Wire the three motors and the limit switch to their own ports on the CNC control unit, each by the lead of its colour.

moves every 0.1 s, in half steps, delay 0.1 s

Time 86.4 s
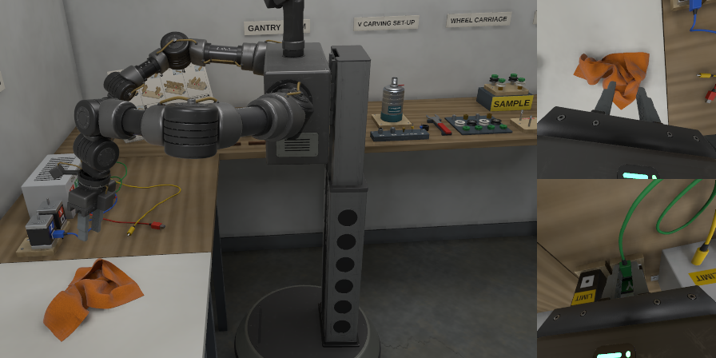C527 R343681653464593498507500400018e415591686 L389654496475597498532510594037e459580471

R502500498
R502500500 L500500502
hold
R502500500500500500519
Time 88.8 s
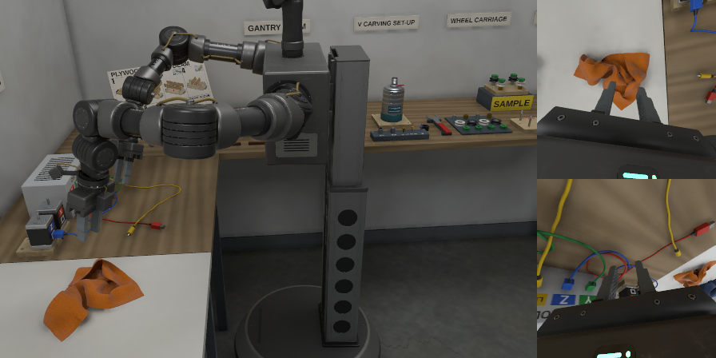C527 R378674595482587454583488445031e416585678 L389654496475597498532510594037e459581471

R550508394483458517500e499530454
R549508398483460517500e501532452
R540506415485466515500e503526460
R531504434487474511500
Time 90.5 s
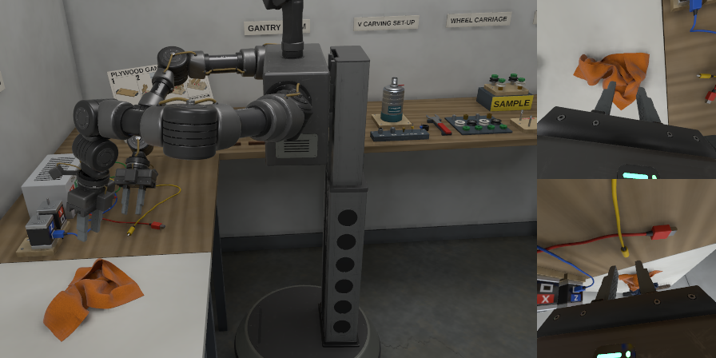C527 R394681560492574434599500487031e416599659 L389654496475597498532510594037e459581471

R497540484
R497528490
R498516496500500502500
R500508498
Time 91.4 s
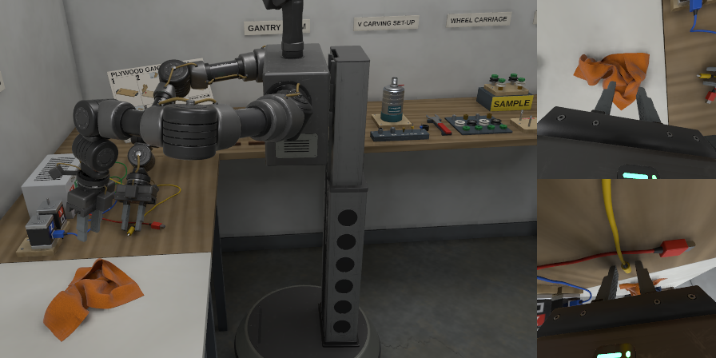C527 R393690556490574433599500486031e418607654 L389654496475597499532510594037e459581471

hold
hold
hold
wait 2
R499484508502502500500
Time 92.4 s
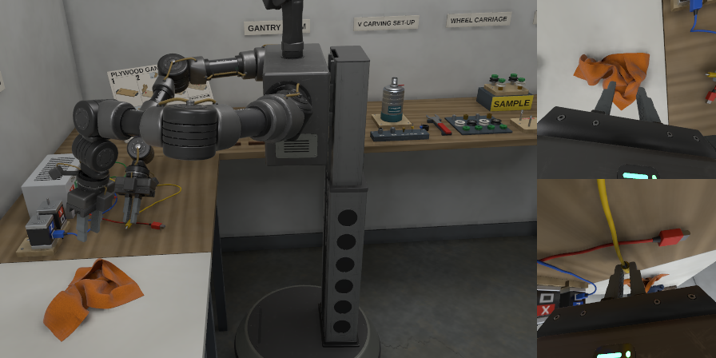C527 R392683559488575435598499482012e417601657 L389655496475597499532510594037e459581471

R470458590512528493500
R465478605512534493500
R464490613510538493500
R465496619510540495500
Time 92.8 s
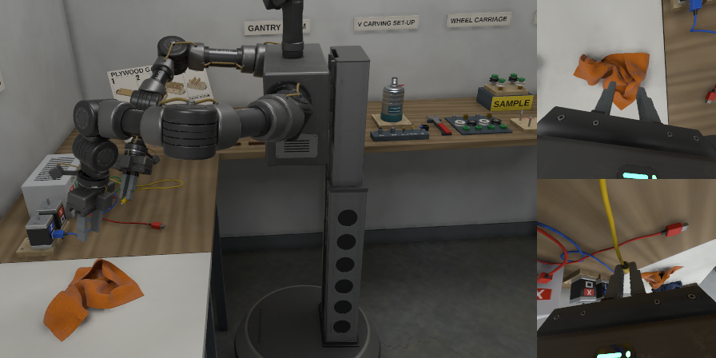C527 R386674577480580444593497463012e415590670 L389654496475597499532510594037e459581471

R465496619510540497500
R465496619508540499500
R463496621506540500500
R463498619504540502500
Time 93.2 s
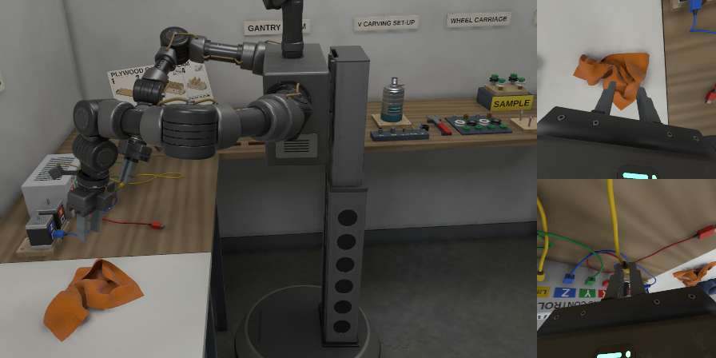C527 R378673601467583456578498438012e416586685 L389654496475597499532510594037e459581471

R463498619504540502500e510486561
R464496617502540504500e512486557
R464494617500540506500e514490559
R466496617501540508500e516496559
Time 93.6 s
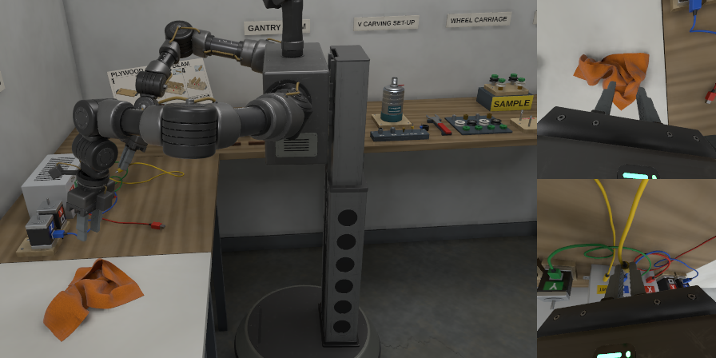C527 R370672626455584469557501418012e418583699 L389654496475597499532510594037e459580471

R463496619499540508500e518498559
R463498619497540510500
R464496617497538510500
R466496611497536512500
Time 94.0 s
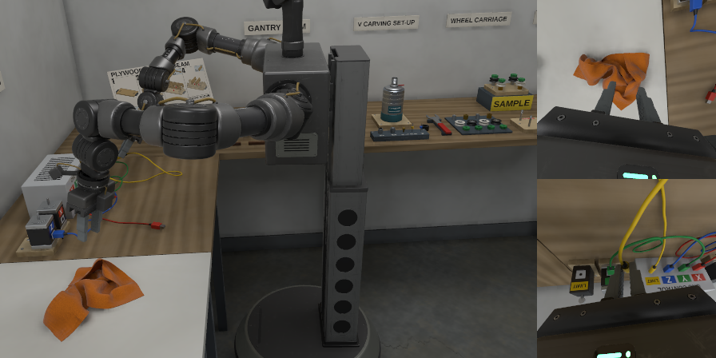C527 R363672650443580483532502405012e422583712 L389654496475597499532510594037e459580471

R467500599495532512500
R463512571495524510500
R457524549496516506500e499524508
R456534523498508504500
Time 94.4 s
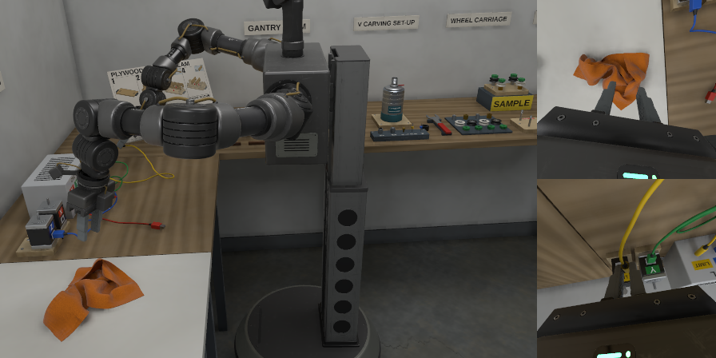C527 R356672670434575494509500400012e426587722 L389654496475597498532510594037e459580471

R458538505500504502500
R470530500
R482518499
R492506501
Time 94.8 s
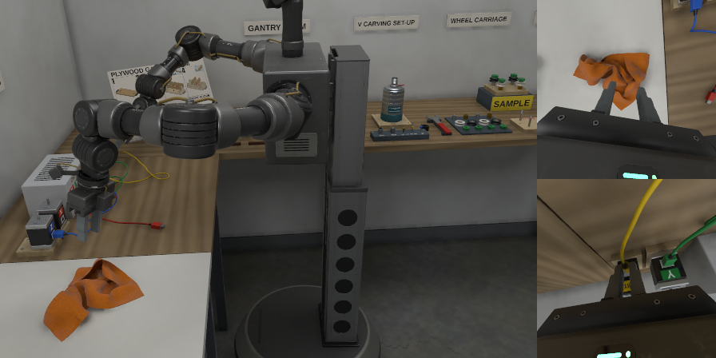C527 R347679673433574497505500400012e423592720 L389655496475597498532510594037e459580471

hold
hold
hold
R498500498500500506500
R496502500499500512500e503522514
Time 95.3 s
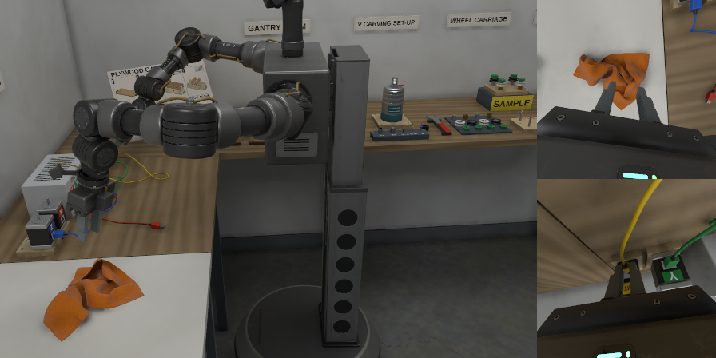C527 R346680673433574496505500400012e423593719 L389654496475597498532510594037e459580471

R498502502499502514500
R496502502499502514500e505526516
R492500501
R486500499
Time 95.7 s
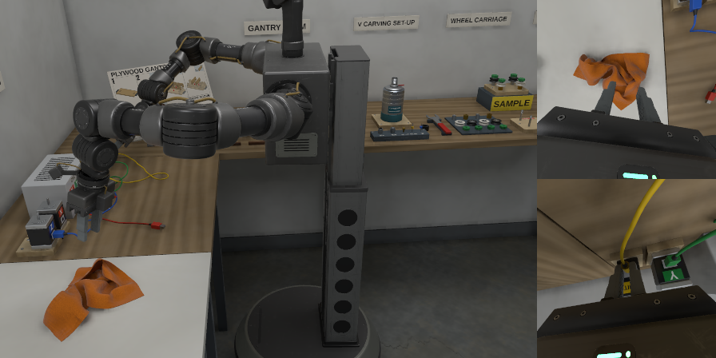C527 R345680673427568497504500400012e424597721 L389654496475597498532510594037e459580471

R482500499
R482500497
R478498498500500502500
R472500498498500506500
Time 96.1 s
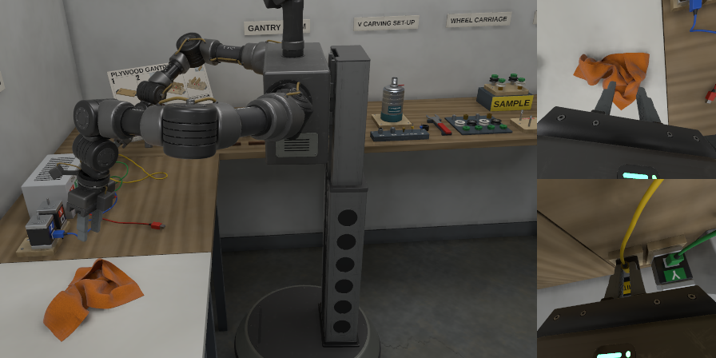C527 R343681673426567497504500400012e424598721 L389654496475597499532510594037e459580471

R468500498499500508500
R464498499499500508500
R464498499
hold
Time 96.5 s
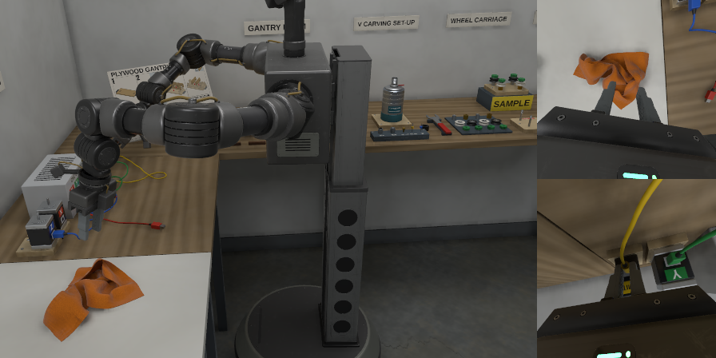C527 R342681673426567496505500400012e423599720 L390654496475597498532510594037e459580471

R474500500
R484500499500502504500 L492506499
R494500500500502502500
R500500500500500500500
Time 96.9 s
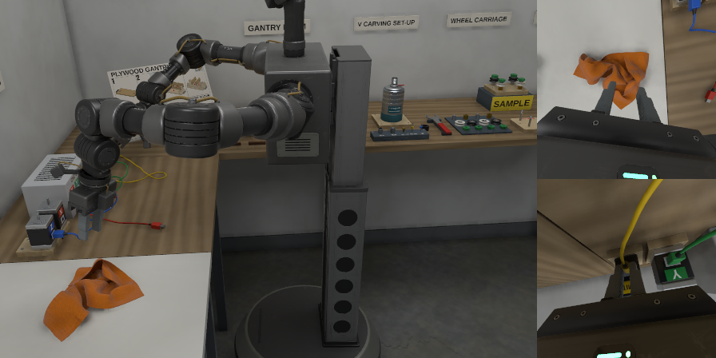C527 R342681673426567497505500400012e423599720 L389654496475597498532510594037e459580471

R500500500 L498500500
R500500498
R500500500 L498498502
L498500502
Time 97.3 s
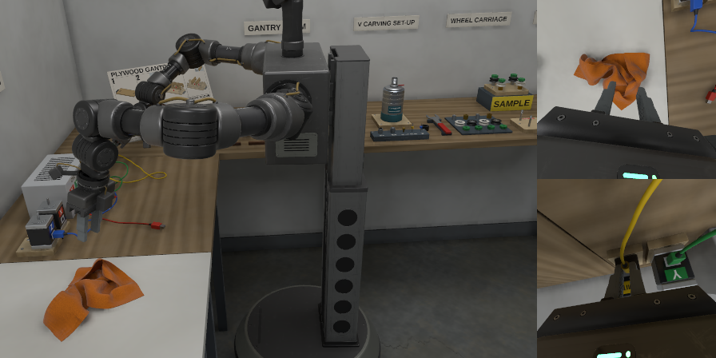C527 R342681673426567497505500400012e423599720 L389654496475597498532510594037e459580471

R500500500500500500519 L500502504500500498500
L505506518500500496500
R502496500 L511510537497500490500e476482522
R510484501 L517518565497500484500e455470541
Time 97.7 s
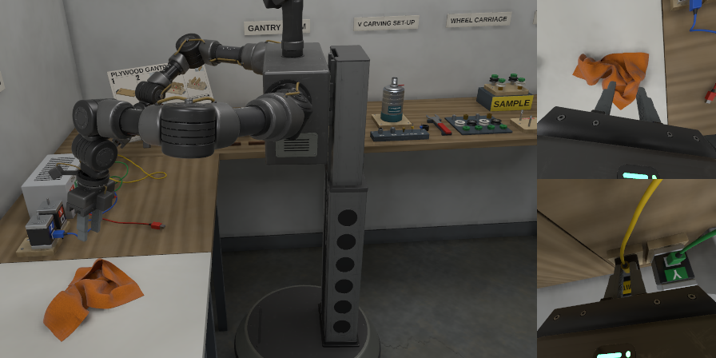C527 R342681673426567497505500400020e423599721 L389655497476597498532509594037e458580471

R522466500 L522524587496498478500e438472557
R538440499500500498500 L529530602496498472500e423474574
R552418494500500496500 L532532608494498470500e420474586
R563404483499500492500 L530532610494498470500e419486594
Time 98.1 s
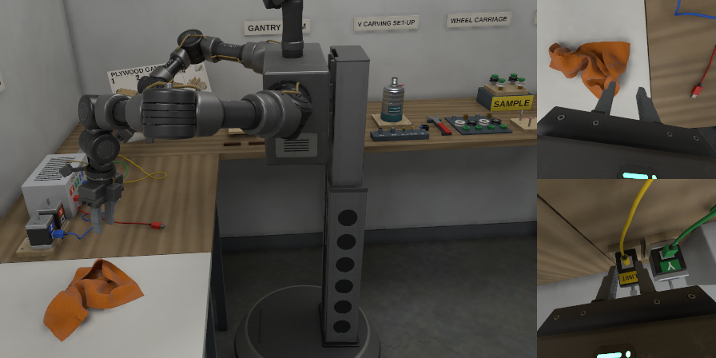C527 R346674673426567497505500400031e425594723 L393660514491599496533507594037e446575482

R568404475501500488500 L530534610496498472500e423504596
R568402467501500484500 L528534612496498472500e427504604
R568400465501502482500 L530534612496498470500e434502613
R570402467501502482500 L530530606496498470500e442512610
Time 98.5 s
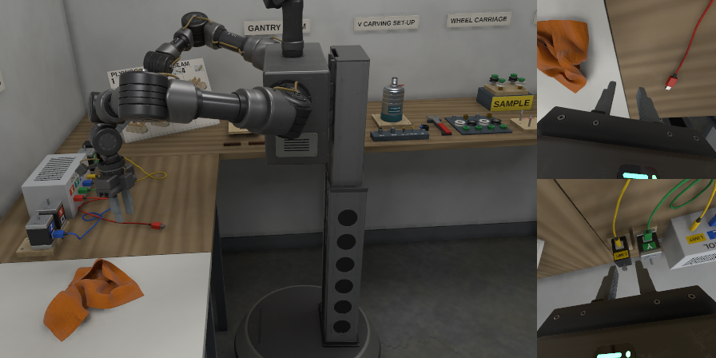C527 R360654668431572496505499400031e428578724 L399667537511599492533504594037e430573503

R572402467503500484500 L527528602496498474500e450526606
R572400465503500484500 L522524589496498478500
R570402465501500482500 L519520567499500482500
R568402465501502482500e546406467 L511514541499500488500
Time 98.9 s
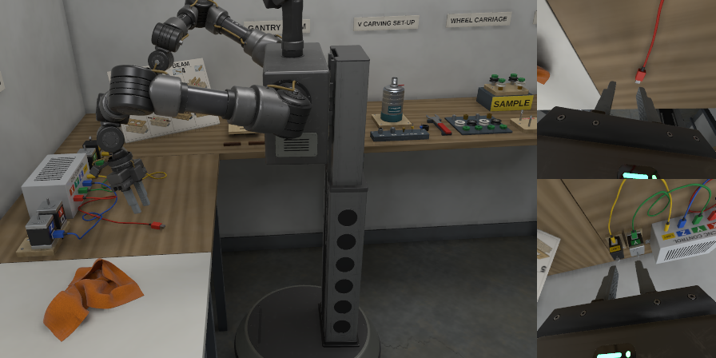C527 R374634662439579497505500400031e433560718 L405673558530595488532502595037e419577525

R566410467501502484500e553404462 L506508522
R558420470501500486500e550420468 L505502510500500498500
R546438477501500488500e540442475
R529460486501500492500e531458482
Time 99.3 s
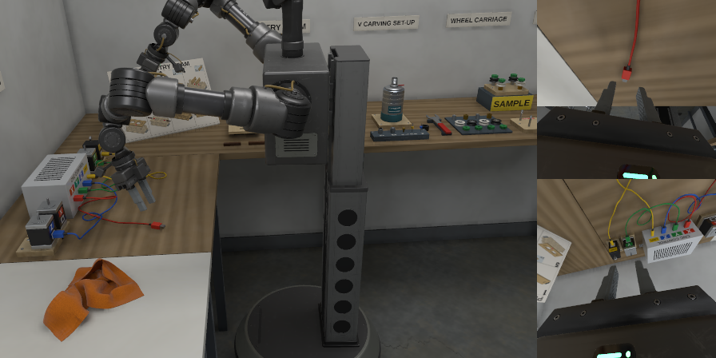C527 R387615655448585497504500400031e443542712 L406675564536593488532500595037e417580531

R514478493500500494500e523472486
R506492498
hold
L500500500
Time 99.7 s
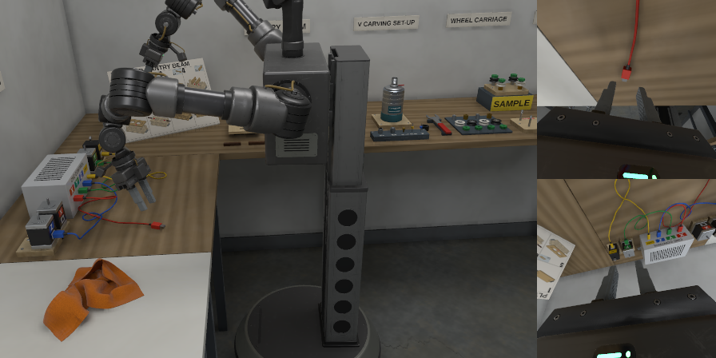C527 R391610653452588498504500400031e448536710 L406675564536593488532500595037e417580531

hold
hold
hold
L504514498
L510530495
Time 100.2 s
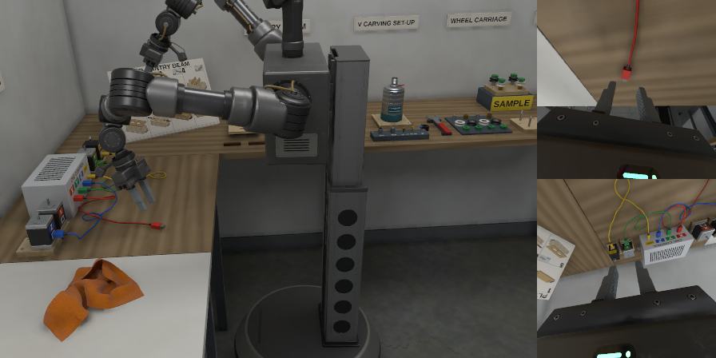C527 R391610653452588498504499400031e448536710 L406675564536593488532500595037e417580531

L516546493500498500500
L516554493
L512552495
L510542497
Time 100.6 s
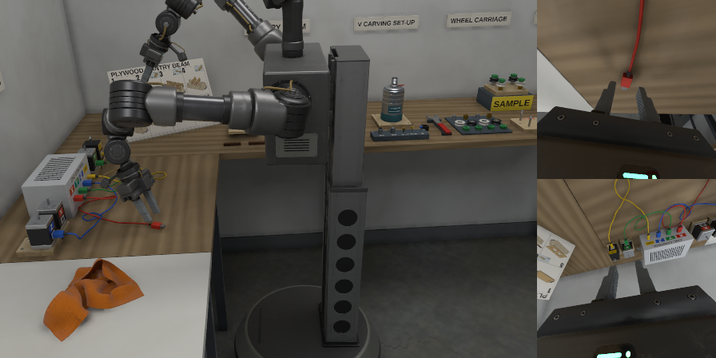C527 R391610653452588498504499400031e448536710 L409685563536593488531500595037e416586529

R500500500 L506530498
L504518498e498508504
hold
L500502500
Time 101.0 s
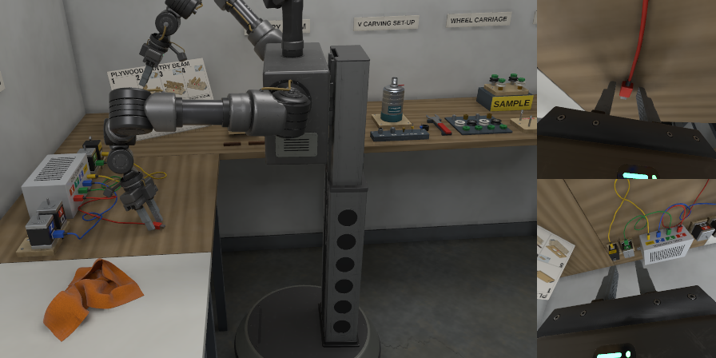C527 R391610653452588497504499400031e448536710 L410690562536593488531500595037e415591529

hold
L500500502500500500463
hold
hold
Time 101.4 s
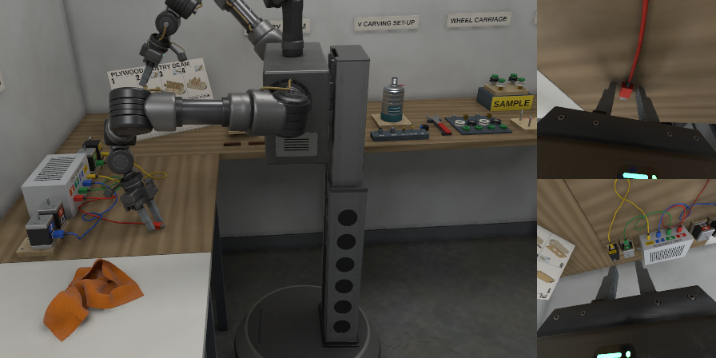C527 R391610653452588498504499400031e448535710 L410691563536593488531500595027e415591529

hold
hold
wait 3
L496480498502506502500
L490458499506514502500
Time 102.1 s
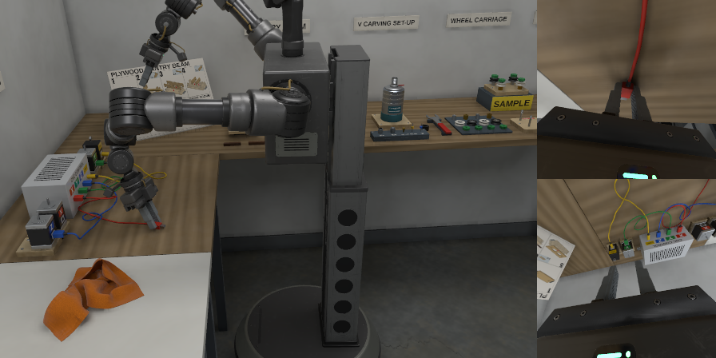C527 R391610653452588497504499400031e448535710 L410690563536593488531500595018e415591530

L480434497512528503500
L472424498517544507500
L464440497519558511500
L458468497521568511500e512456501
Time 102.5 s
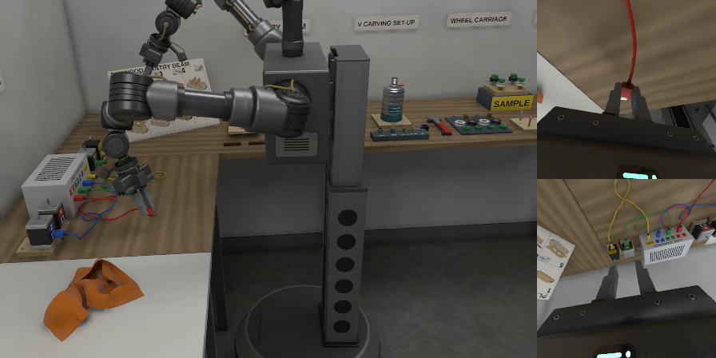C527 R391610653452588498504499400031e448535710 L405677562529595489553493584018e417581527

L456490497521576511500e508468505
L452498499519580513500e506486496
L452500497515580515500e503502486
L454502495513580515500
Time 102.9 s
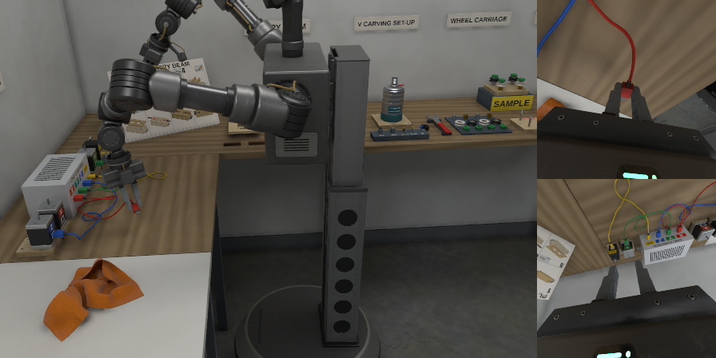C527 R391610653452588497504499400031e448536710 L396675562515598490590490543018e419575527

L452500495511582515500e503504484
L452500495507582516500e503502486
L454502497503582516500e503502488
L454500497499582516500e503506486
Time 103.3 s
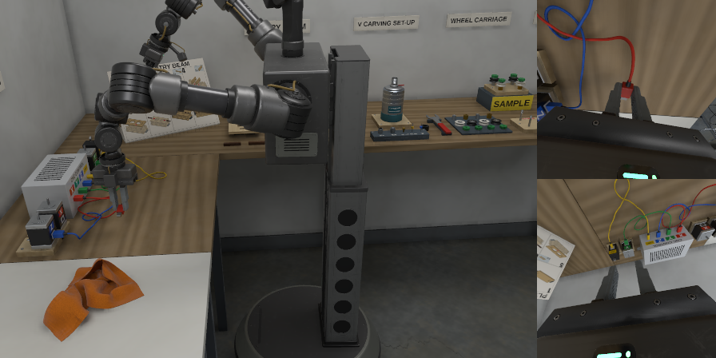C527 R391610653452588498504499400031e448536710 L386675561500600493599499486018e420576524

L454500497497582516500
L454500497495582516500
L454500497491582519500e501508488
L454500497487580519500
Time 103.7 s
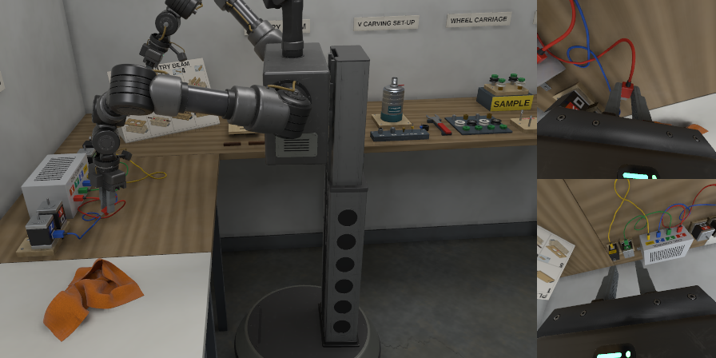C527 R391610653452588498504499400031e448536710 L376675560484599495574508434018e420576522

L454500497485578517500e501516484
L454500497483576517500e501524480
L454506497483566515500e499528484
L452510495485552513500e496524496
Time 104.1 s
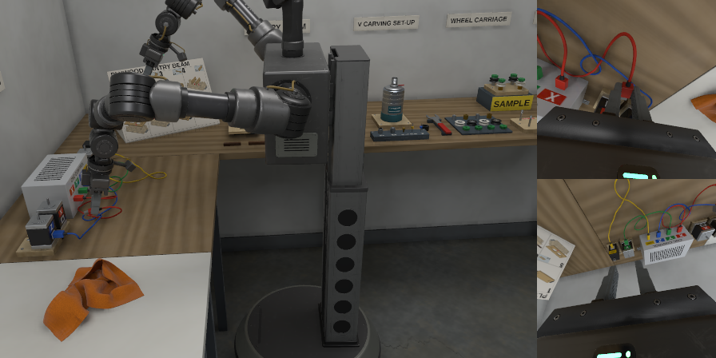C527 R391610653452588497504499400031e448536710 L367675560470595497528506404018e420579519

L448520498489534509500e491526511
L446524498494518506500e487528519
L458522499
L474514498500502502500
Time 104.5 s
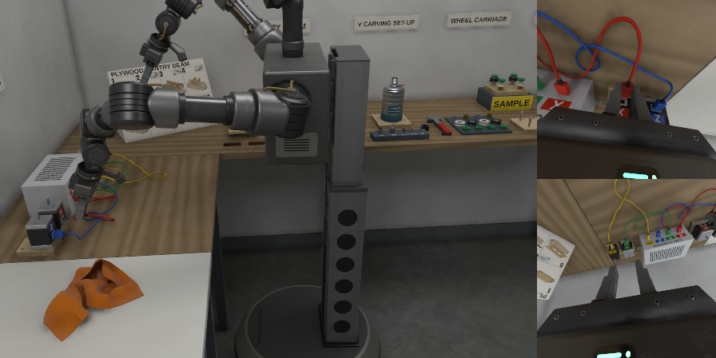C527 R391610653452588498504499400031e448536710 L356679559464593498506500400018e419585521

L490506501e498518498
L498502500e500516494
Le500508496
hold
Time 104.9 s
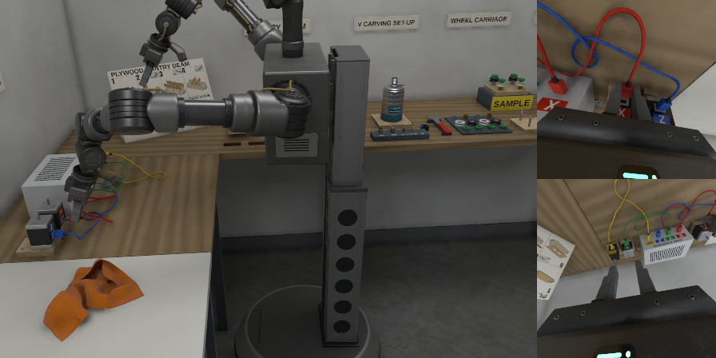C527 R391610653452588498504500400031e448536710 L354681559464593498506500400018e418589521

hold
hold
L494498498500502502500
L488498499500502504500
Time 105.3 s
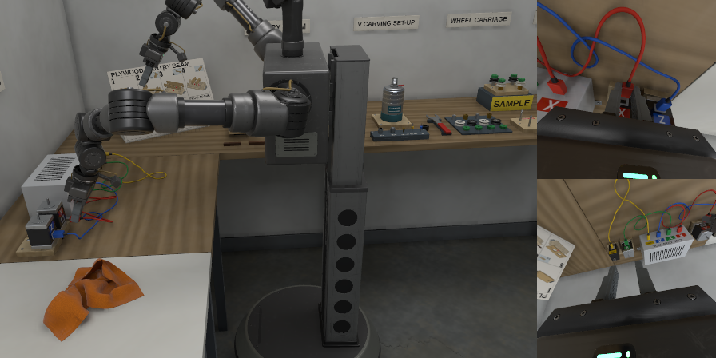C527 R391610653452588497504499400031e448536710 L354681559464593498506500400018e418589521

L484500499
L482500501
L482500499
L480500499500500502500
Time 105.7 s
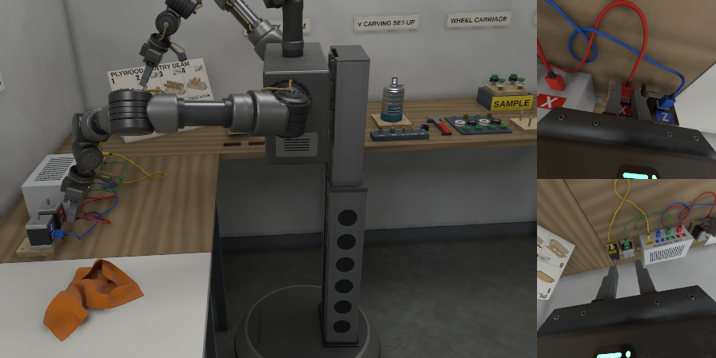C527 R391610653452588498504499400031e448536710 L351681559462593498505500400018e417589522

L474500498500500504500
L472500498500500506500
L466500498499500508500
L460500497499498510500
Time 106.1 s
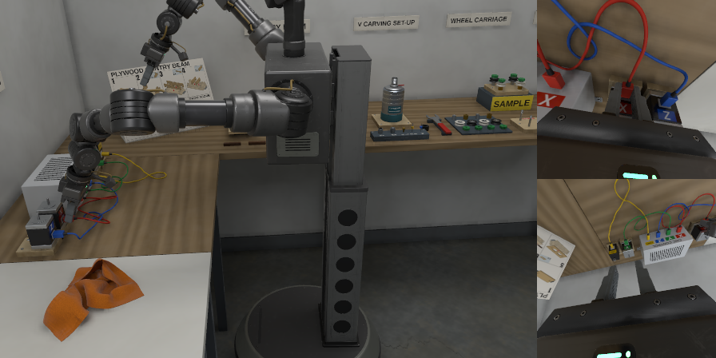C527 R392609653452587497504499400031e448536710 L349681558463593498505500400018e417590524

L466500498
R492504501 L466500498501500510500
L474500500501500508500
L484500501500500506500
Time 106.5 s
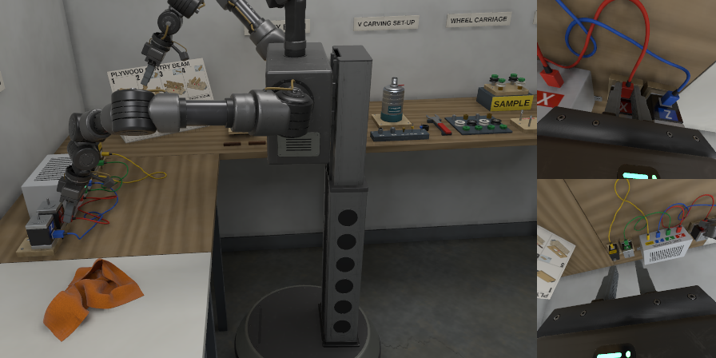C527 R393609653451587497504499400031e448536710 L348681558462593498505500400018e416591525

L494500500500500504500
L502500500500500502500
L504500500
L502500502
